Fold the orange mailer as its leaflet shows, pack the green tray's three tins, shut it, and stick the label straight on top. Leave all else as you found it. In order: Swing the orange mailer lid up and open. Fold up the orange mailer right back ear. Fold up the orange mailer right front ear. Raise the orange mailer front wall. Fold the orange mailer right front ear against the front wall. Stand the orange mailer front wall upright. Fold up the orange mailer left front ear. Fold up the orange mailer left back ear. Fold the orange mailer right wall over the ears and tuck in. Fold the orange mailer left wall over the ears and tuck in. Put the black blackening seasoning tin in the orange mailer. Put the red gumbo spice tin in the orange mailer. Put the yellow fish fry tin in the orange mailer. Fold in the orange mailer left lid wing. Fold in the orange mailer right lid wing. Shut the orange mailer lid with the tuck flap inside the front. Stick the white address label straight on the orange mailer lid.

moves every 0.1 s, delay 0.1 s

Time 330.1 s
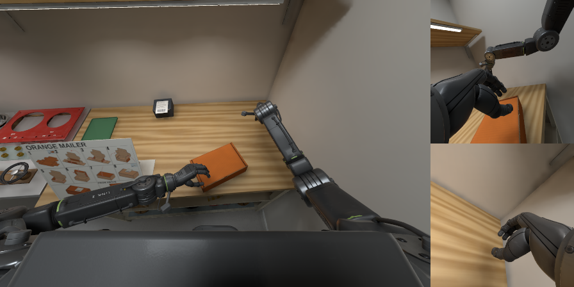C556 R554634382506597522528478593026t513520604i518559605m503559605r490559602l477561592e572608282 L490633297565575507443555439025t513480604i517442605m503442605r490441602l477439591e382591250 E500556

B506535541
B508544553
B509552561
B510557567
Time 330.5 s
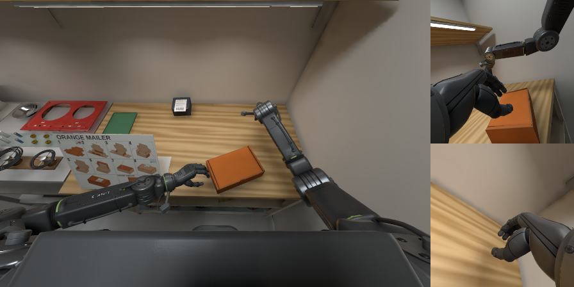C556 R554634382506597522528478593026t513520604i518559605m503559605r490559602l477561592e569608284 L490633297566575506443555439025t513480604i517442605m503442605r490441602l477439591e379590248 E500556

B509559569
B509557568
B508553563
B508547556
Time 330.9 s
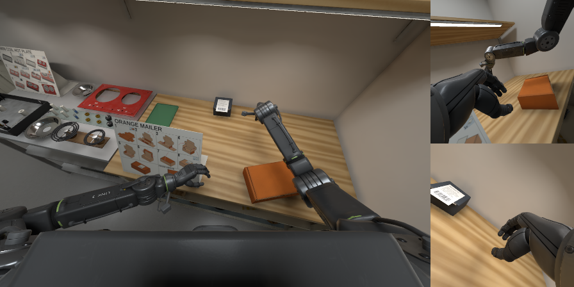C556 R555634382506597522528478593026t513520604i518559605m503559605r490559602l477561592e571608282 L491633296566575506443555439025t513480604i517442605m503442605r490441602l477439591e381590248 E500556

B507538545
R504500499 B505527532
B503516518
hold
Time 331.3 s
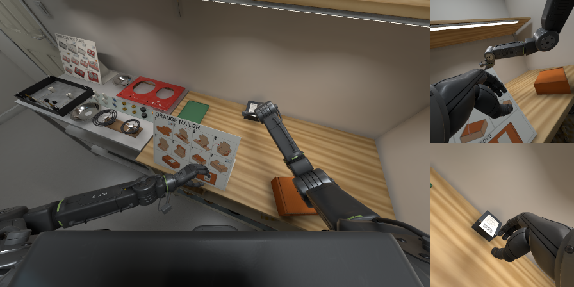C556 R556634382507597522528477593026t513520604i518559605m503559605r490559602l477561592e577608281 L492633296566575506443555439025t513480604i517442605m503442605r490441602l477439591e386591250 E500556

hold
hold
hold
hold
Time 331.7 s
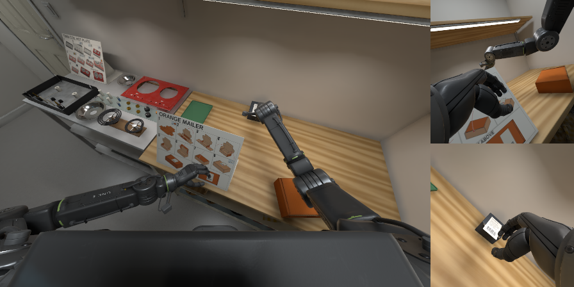C556 R554634382506597522528478593026t513520604i518559605m503559605r490559602l477561592e574608281 L490633297565575507443555439025t513480604i517442605m503442605r490441602l477439591e383591251 E500556

hold
hold
hold
hold
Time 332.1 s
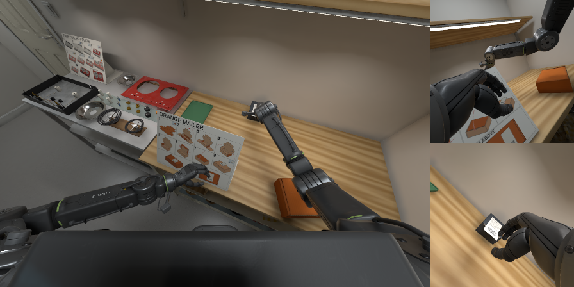C556 R555634382506597522528477593026t513520604i518559605m503559605r490559602l477561592e575608281 L491633297566575506443555439025t513480604i517442605m503442605r490441602l477439591e385591250 E500556

R501501499 L501501499
R500505499e499505501 L500506499e500506501
R500512499e499513501 L500513499e500513501
R500521499e499521501 L500521499e500522501
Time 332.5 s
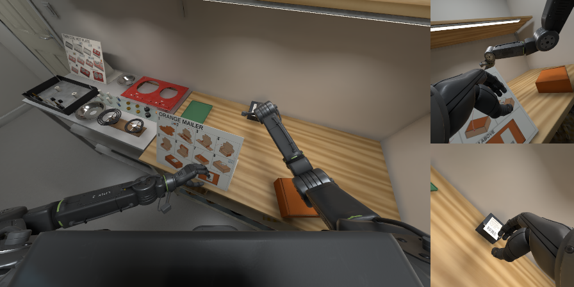C556 R554635382506597522528477593026t513520604i518559605m503559605r490559602l477561592e574609281 L490633297566575507443555439025t513480604i517442605m503442605r490441602l477439591e384591250 E500556

R500529499e499526500 L500529499e501528499
R501532499e499528500 L500532499e502531498
R501531499e499528500 L500531499e502531499
R500528499e499528500 L500529499e501529500
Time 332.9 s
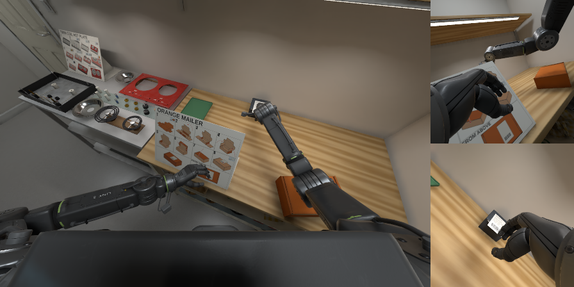C556 R555636382506597522528478593026t513520604i518559605m503559605r490559602l477561592e574610281 L490634297566575506443555439025t513480604i517442605m503442605r490441602l477439591e385593250 E500556

R500527499e499528501 L500528499e500528501
R500528499e499528501 L500529499e501529501
R500528499e500528501 L500528499e500528501
R500528499e500528501 L501528499e500528501
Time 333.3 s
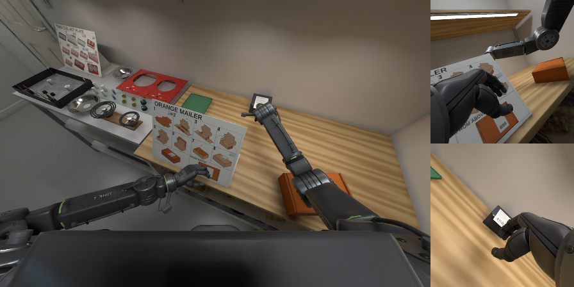C556 R555636382506597522528478593026t513520604i518559605m503559605r490559602l477561592e574609281 L490635297566575506443555439025t513480604i517442605m503442605r490441602l477439591e385592250 E500556

R501527499e500528501 L501528499e500528501
R501527499e499528501 L501527499e500528501
R501525499e500528501 L500526499e499527501
R500521498e500527502 L500521499e498523504
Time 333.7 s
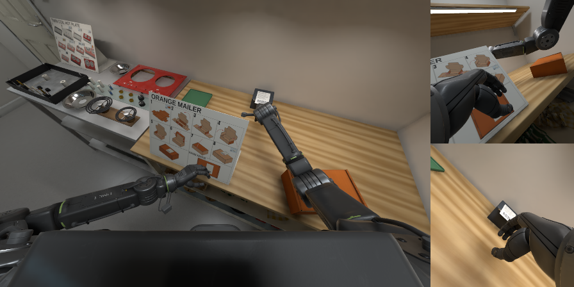C556 R555636382506597522528478593026t513520604i518559605m503559605r490559602l477561592e574610281 L491635297566575506443555439025t513480604i517442605m503442605r490441602l477439591e385593250 E500556

R500513499e501519502 L500513499e498516504
L500506499
hold
hold
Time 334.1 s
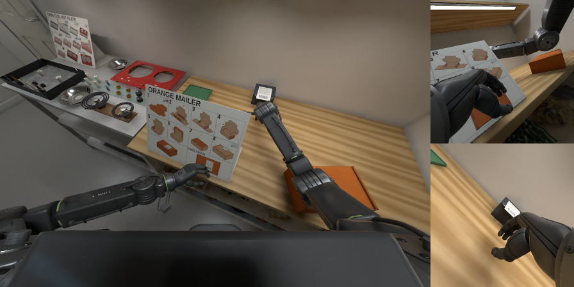C556 R554634382506597522528477593026t513520604i518559605m503559605r490559602l477561592e575608281 L490632297566575507443555439025t513480604i517442605m503442605r490441602l477439591e384590250 E500556

hold
hold
R508489512507501498500
R514479525515503495500
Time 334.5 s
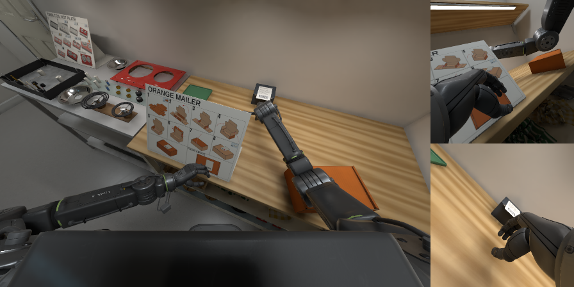C556 R555633383506597523528476593026t513520604i518559605m503559605r490559602l477561592e575608282 L490633297566575507443555439025t513480604i517442605m503442605r490441602l477439591e384590251 E500556

R519475534522504492500
R519480536526504491500
R517491534531503489500
R514501531533501489500
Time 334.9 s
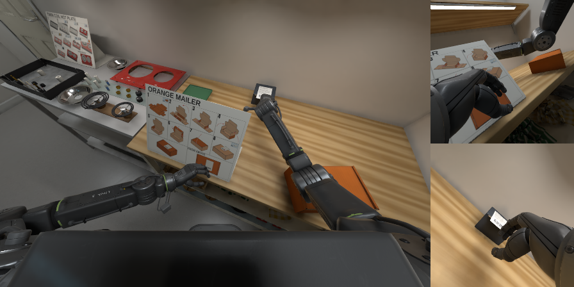C556 R562626395517587547530450582026t513520604i518559605m503559605r490559602l477561592e573607284 L490633297566575507443555439025t513480604i517442605m503442605r490441602l477439591e384590250 E500556

R510509528528499490500
R507511527519498493500
R507510527512498495500
R507509525508499497500
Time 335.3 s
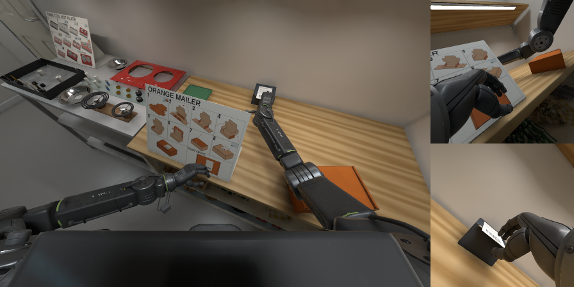C556 R565629406524570567524429566026t513520604i518559605m503559605r490559602l477561592e567605288 L490633297566575507443555439025t513480604i517442605m503442605r490441602l477439591e384590251 E500556

R505506517505499498500
hold
R501500502
hold
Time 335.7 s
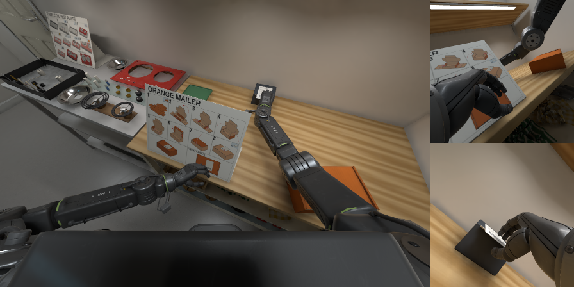C556 R567630410525567570522426563026t513520604i518559605m503559605r490559602l477561592e564601292 L490633297566575506443555439025t513480604i517442605m503442605r490441602l477439591e384590250 E500556

hold
hold
Rt500505500i500496500m500495500r500495500l500495500
hold
Rt500505500i500496500m500495500r500495500l500495500
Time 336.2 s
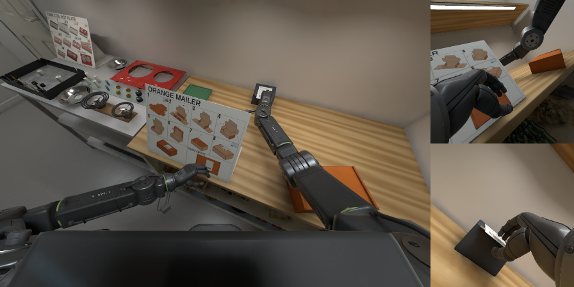C556 R567630411525567570522426563019t513523604i518556605m503555605r490555602l477557592e564601292 L490633297566575506443555439025t513480604i517442605m503442605r490441602l477439591e384590250 E500556

Rt500504500i500495500m500495500r500495500l500495500
Rt500504500m500495500r500495500l500495500
Rt500504500i500495500m500495500r500495500l500495500
Rt500504500i500495500m500495500r500495500l500495500
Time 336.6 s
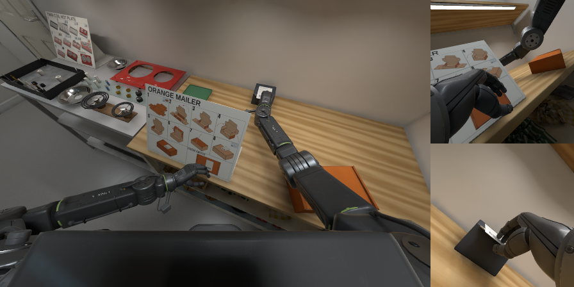C556 R567630411525567570522426563009t513528604i518551605m503549605r490549602l477551592e564601293 L490633297566575506443555439025t513480604i517442605m503442605r490441602l477439591e384590250 E500556

Rt500504500i500495500m500499500r500495500l500495500
Rt500504500i500495500r500495500l500495500
Rt500505500i500496500m500500499r500496500l500496500
Rt500506500i500500499r500499500
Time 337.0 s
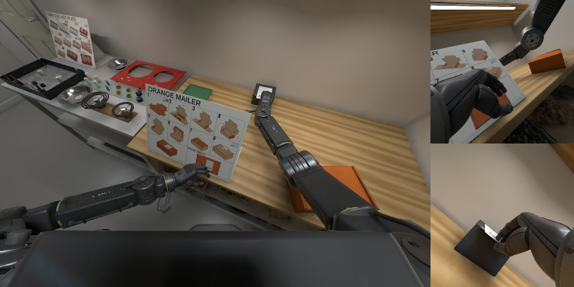C556 R567630411525567570522426563005t513530605i518547606m503548605r489545603l477545592e564601293 L490633297566575507443555439025t513480604i517442605m503442605r490441602l477439591e384591251 E500556

Rt500505499i500497499m500498500r500498499l500498500
Rt500509496i500494498m500497499r500497499
hold
hold
Rt501509497
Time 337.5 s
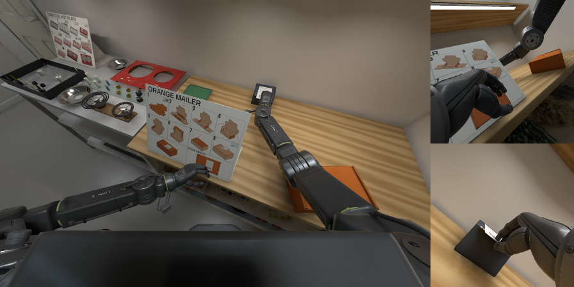C556 R567630411525567570522426563002t513531605i518545606m503547605r489544603l476543592e564601293 L490633297566575506443555439025t513480604i517442605m503442605r490441602l477439591e384591251 E500556

hold
Rt501510497r501497499
R501495499t501511496i499495498
R502486500t501512496i499494498m500497499l500499500
R502476501
